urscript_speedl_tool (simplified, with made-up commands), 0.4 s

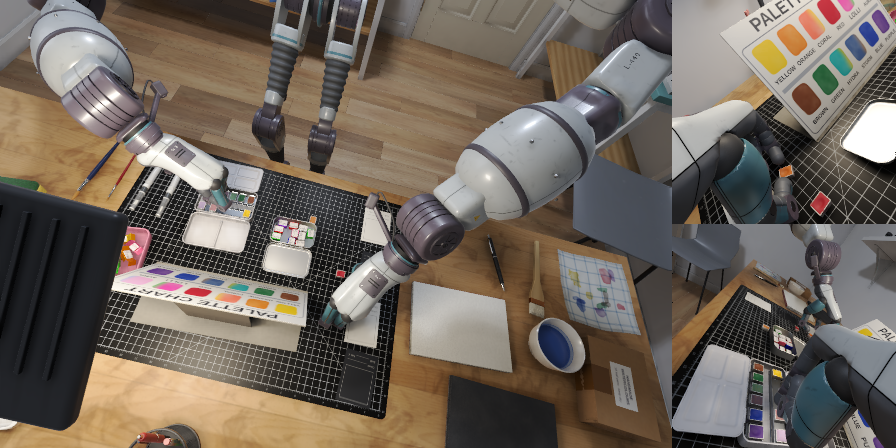R -146 618 362, 18 98 -8, 88 -20 -42, 0, tips 30 54 100, 26 60 154, 8 54 93. L 117 648 167, -11 99 3, 58 4 81, 9, tips 24 -37 133, 26 -79 135, 9 -54 93. Base. Camera 654, 15 87 47, 99 -17 0

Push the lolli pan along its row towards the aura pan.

right: speedl(in_tool([-0.003, -0.002, 0.032, 0.00, 0.00, -0.01]), a=5)
right: rq_move(255)
right: set_thumb([0.000, 0.000, 0.000])
right: set_index([0.000, 0.000, 0.000])
right: set_middle([0.000, 0.000, 0.000])
left: speedl(in_tool([0.000, 0.000, 0.000, 0.00, 0.00, 0.00]), a=5)
left: rq_move(235)
left: set_thumb([0.000, 0.000, 0.000])
left: set_index([0.000, 0.000, 0.000])
left: set_middle([0.000, 0.000, 0.000])
set_base([0.000, 0.000, 0.000])
